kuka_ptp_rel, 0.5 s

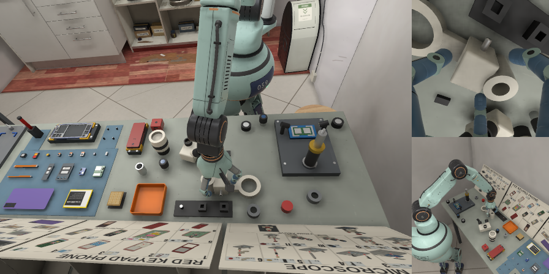R joints 57 45 97 7 35 75, 278 -450 871, 0 0 -100, -74 -67 0, 78, tips 0 -47 147, 41 23 146, -41 24 146. Torso joints 311. Base. Camera 549 -637 1514, -52 34 -79, 67 73 -13

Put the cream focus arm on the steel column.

GRIP(62.5)
SET_thumb({thumb_x 0.0, thumb_y 9.3, thumb_z 0.0})
SET_index({index_x -7.2, index_y -3.6, index_z 0.0})
SET_middle({middle_x 7.1, middle_y -3.7, middle_z 0.0})
